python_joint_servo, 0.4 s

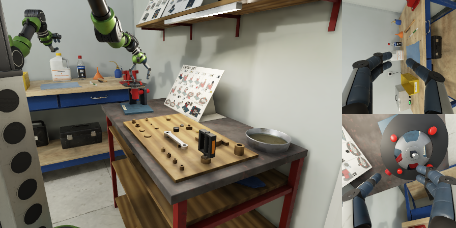R joints -16 43 49 -40 -85 -98, 718 -109 1046, 1 -1 -100, -43 90 -1, 75, tips 0 -48 145, 12 45 145, -12 45 145. L joints 20 8 124 0 -99 0, 610 414 1241, 90 33 -30, -29 -10 -95, 30, tips 0 24 145, 12 -23 146, -12 -23 146. Torso joints 802. Base. Camera -504 -705 1223, 91 29 -30, 31 -95 1
right.servo_j([-0.284, 0.754, 0.850, -0.698, -1.487, -1.711])
right.gripper.move(0.075)
right.move_thumb(0.000, -0.048, 0.145)
right.move_index(0.012, 0.045, 0.145)
right.move_middle(-0.012, 0.045, 0.145)
left.servo_j([0.349, 0.137, 2.163, -0.002, -1.733, -0.003])
left.gripper.move(0.030)
left.move_thumb(0.000, 0.024, 0.145)
left.move_index(0.012, -0.023, 0.146)
left.move_middle(-0.012, -0.023, 0.146)
torso.move(0.802)
base.move(0.000, 0.000, 0.000)

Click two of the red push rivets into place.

right.servo_j([-0.292, 0.622, 1.119, -0.625, -1.426, -2.016])
right.gripper.move(0.081)
right.move_thumb(0.000, -0.050, 0.145)
right.move_index(0.012, 0.049, 0.146)
right.move_middle(-0.012, 0.049, 0.147)
